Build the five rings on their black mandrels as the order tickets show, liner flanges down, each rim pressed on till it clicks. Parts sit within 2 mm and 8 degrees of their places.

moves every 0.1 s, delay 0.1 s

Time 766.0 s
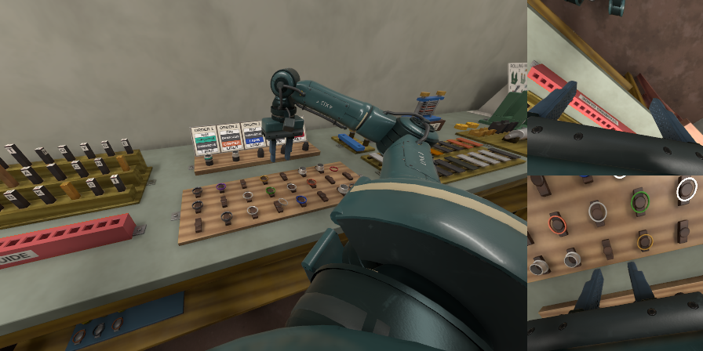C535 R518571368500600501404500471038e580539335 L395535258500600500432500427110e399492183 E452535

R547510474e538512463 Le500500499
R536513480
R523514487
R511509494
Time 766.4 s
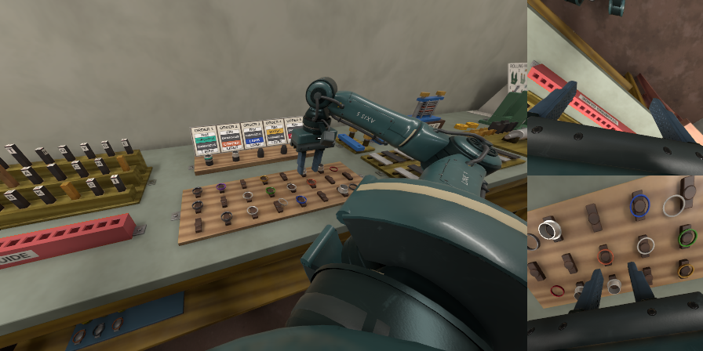C535 R536575358499600500404499471038e596544320 L395535258500600500432500427110e398492183 E452535

R503503498
hold
hold
R500506501
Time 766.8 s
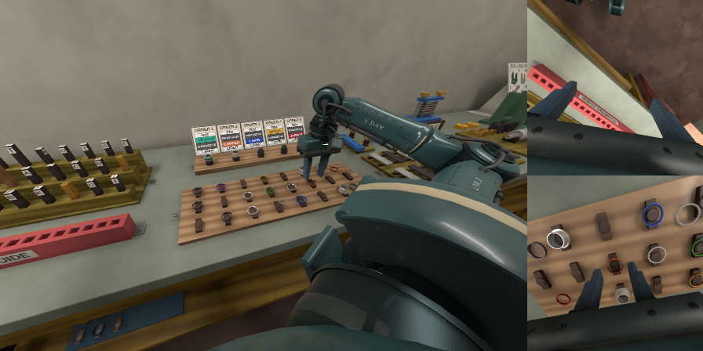C535 R539577356500600500404500471038e599545317 L395535258500600500432500427110e399492183 E452535

R500511501
R500512501
R500510500
R500507500
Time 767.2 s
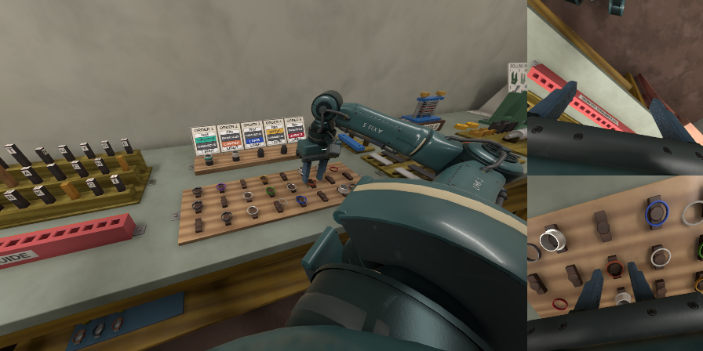C535 R539582356500600500404500471038e599545316 L395535258500600500432500427110e399492183 E452535

R500503500
R500501500
hold
R500500500500500500487
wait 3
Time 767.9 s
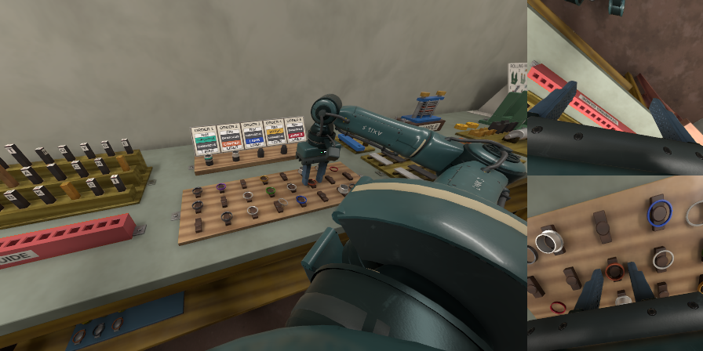C535 R539583356500600500404500471038e600545315 L395535258500600500432500427110e399492183 E452535

hold
hold
R497495501
R493487504
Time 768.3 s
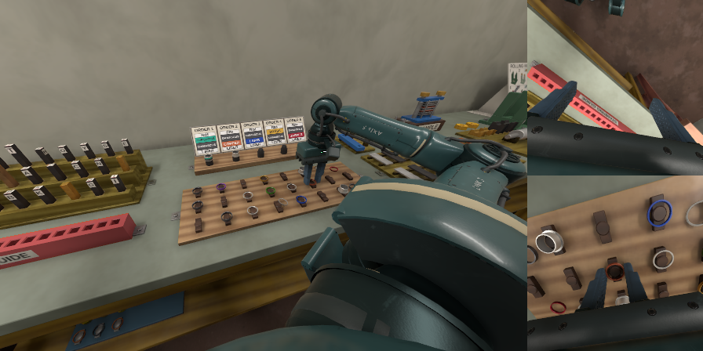C535 R539583356500600500404500471027e600545315 L395535258500600500432500427110e399492183 E452535

R484481510
R471479517
R461481522
R456485524
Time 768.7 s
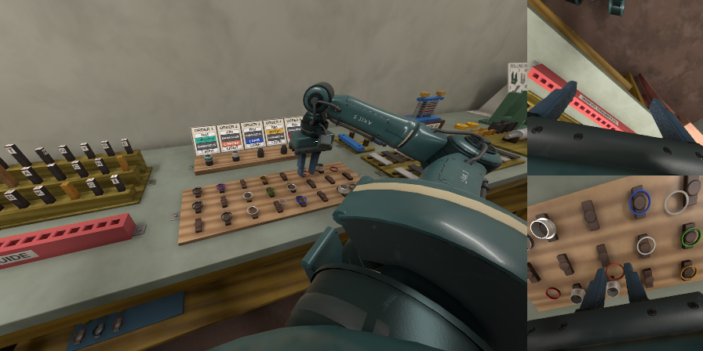C535 R532576360500600500404500471027e593543323 L395535258500600500432500427110e398492183 E452535

R455489525
R455492525
R456495525e457489524
R456497525
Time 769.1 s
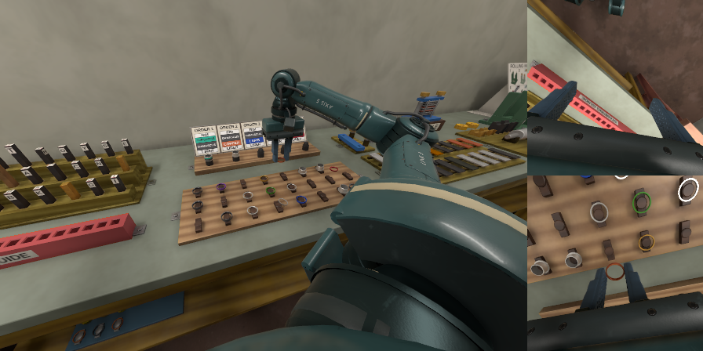C535 R513571371500600499404500471027e576539338 L395535258500600500432500427110e399492183 E452535

R455497525
R455499525
R454502526
R456505526
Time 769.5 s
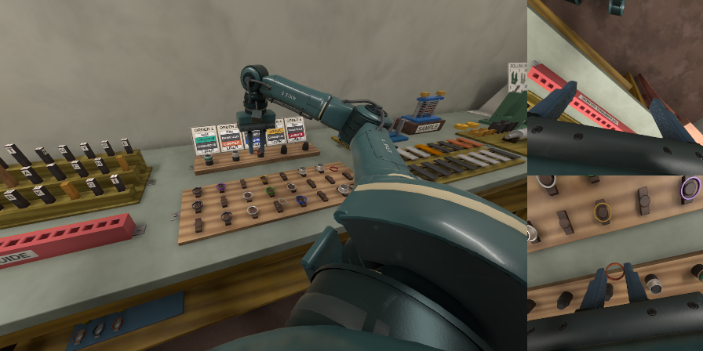C535 R494569382500600499404500471027e556535346 L395534258500600500432500427110e399492183 E452535

R462507522
R474509516
R485508510
R495504504
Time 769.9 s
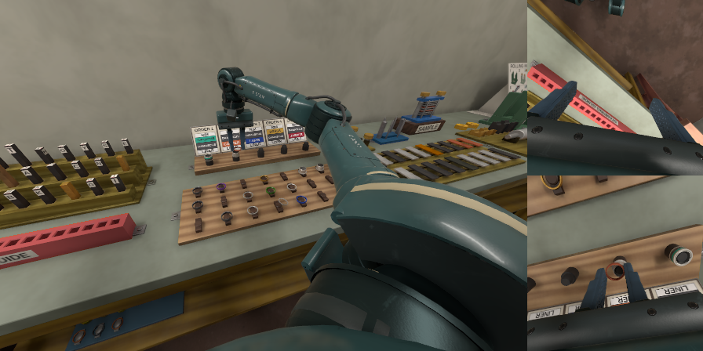C535 R478572391500600500404500471027e537533348 L395535258500600500432500427110e399492183 E452535

R499501501
hold
hold
R501502500
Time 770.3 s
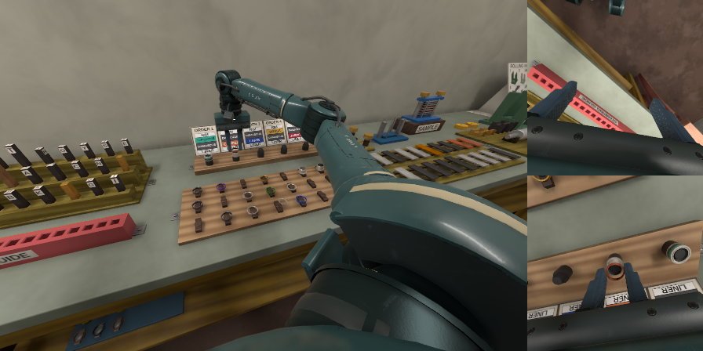C535 R476573392500600500404500471027e535534348 L395534258500600500432500427110e399492183 E452535

R501505500
R500507500
R500508500
R500508500
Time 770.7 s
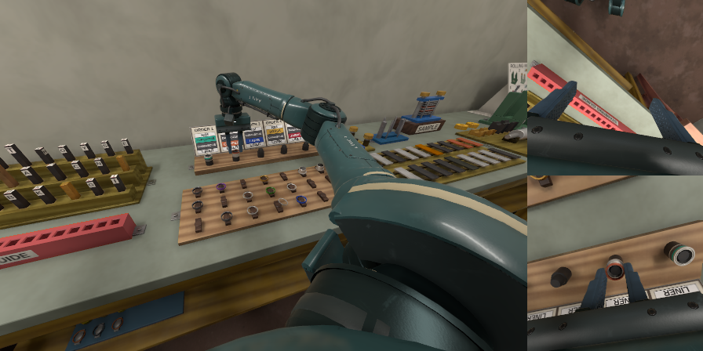C535 R477575392500600500404500471027e536534348 L395535258500600500432500427110e399492183 E452535

R500507500
R500504500
R500502500500500500511
hold
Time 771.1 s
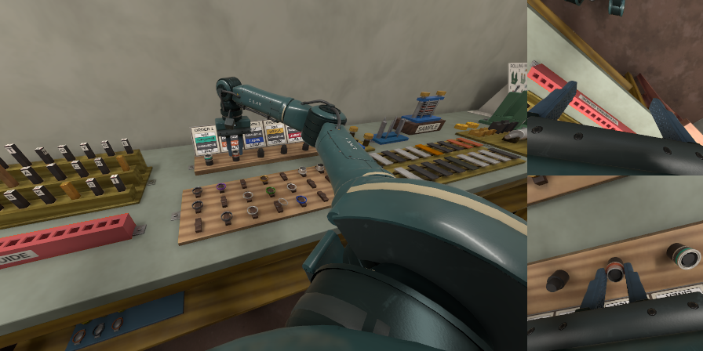C535 R477578392500600500404500471028e536536349 L395535258500600500432500427110e399492183 E452535

hold
hold
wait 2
R500491500
R499483498
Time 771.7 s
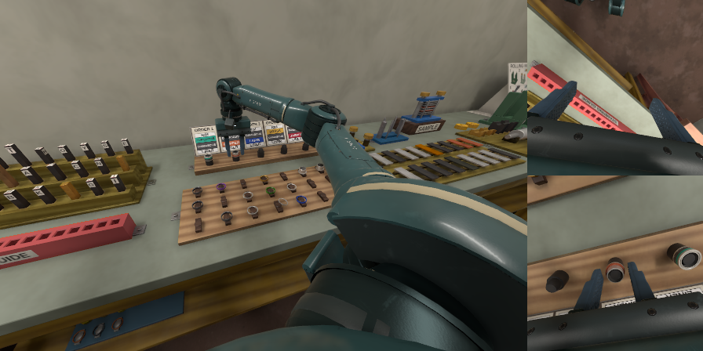C535 R477577392500600500404500471038e536536349 L395535258500600500432500427110e399492183 E452535

R494482489
R489487477
R484491466
R480495459
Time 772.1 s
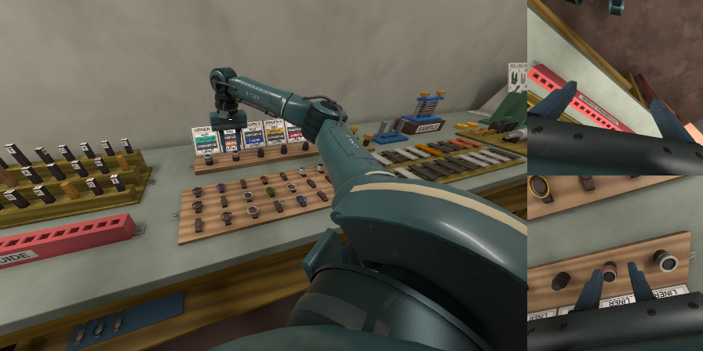C535 R474571387500600500404500471038e536533348 L395535258500600500432500427110e399492183 E452535

R478498456e496498500
R478501456e496497499
R478503455
R479505456
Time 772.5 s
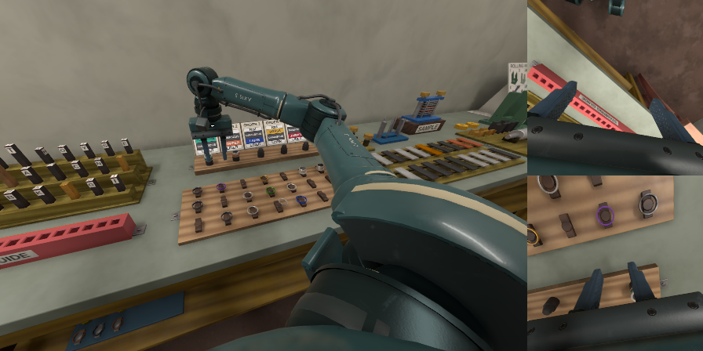C535 R464570367500600501404500471038e535532348 L395534258500600500432500427110e399492183 E452535

R479508458
R480512460
R486514471
R492513483
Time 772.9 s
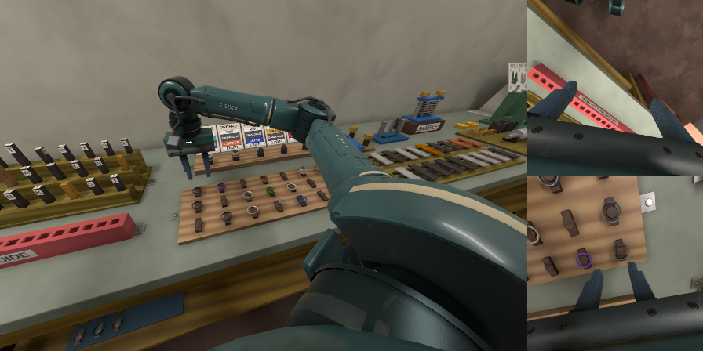C535 R455574349500600501404501471038e529533348 L395534258500600500432500427110e399492183 E452535

R496509493
hold
R500500500
hold
R500501500
R500506500
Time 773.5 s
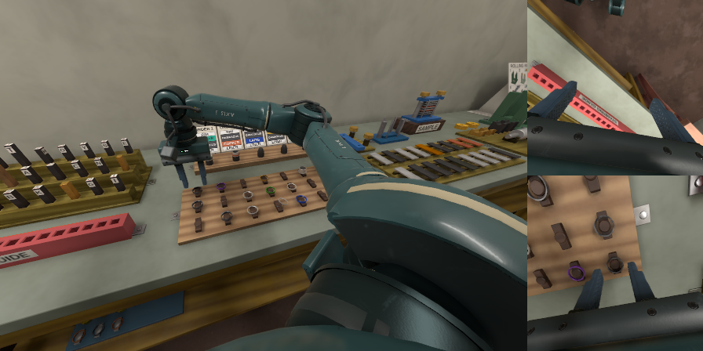C535 R454577346500600500404500471038e527535348 L395534258500600500432500427110e399492183 E452535

R500511500
R501512501
R500510501
R500506500
